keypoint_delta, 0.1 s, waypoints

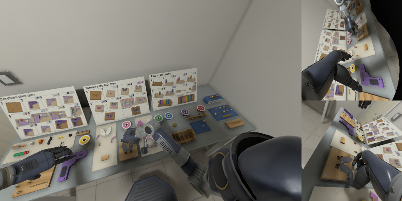R -127 651 245, -10 99 3, -99 -10 4, 13, tips 17 27 107, 18 66 108, 7 44 66, -10 42 58, -21 41 53. L -413 509 95, -23 95 21, -75 -4 -66, 96, tips 15 12 123, 21 -106 124, 4 -106 125, -13 -107 122, -28 -104 102. Base. Camera 688, 0 73 69, 100 0 0

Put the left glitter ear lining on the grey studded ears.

R487481504481500508491496516t500501500i500500500m500500506r500499504l500499502 L500500500t500500500 B501500500
